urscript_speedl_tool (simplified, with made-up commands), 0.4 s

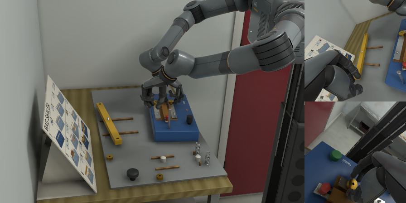R 109 746 1563, -1 100 -2, 100 1 -3, 26, tips 17 26 123, 25 68 125, 6 68 124, -13 41 67. L 29 633 1281, 1 100 0, 84 -1 -55, 12, tips 16 -33 124, 25 -61 125, 6 -61 124, -13 -40 67. Base. Camera 840, 1 44 90, 100 -3 0

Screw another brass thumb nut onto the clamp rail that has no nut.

right: speedl(in_tool([-0.002, -0.001, 0.004, 0.00, -0.01, -2.00]), a=5)
right: rq_move(185)
right: set_thumb([0.000, 0.000, 0.000])
right: set_index([0.000, 0.000, 0.000])
right: set_middle([0.000, 0.000, 0.000])
right: set_ring([0.000, 0.000, 0.000])
left: speedl(in_tool([0.000, 0.000, 0.000, 0.00, 0.00, 0.00]), a=5)
left: rq_move(222)
left: set_thumb([0.000, 0.000, 0.000])
left: set_index([0.000, 0.000, 0.000])
left: set_middle([0.000, 0.000, 0.000])
left: set_ring([0.000, 0.000, 0.000])
set_base([0.000, 0.000, 0.000])
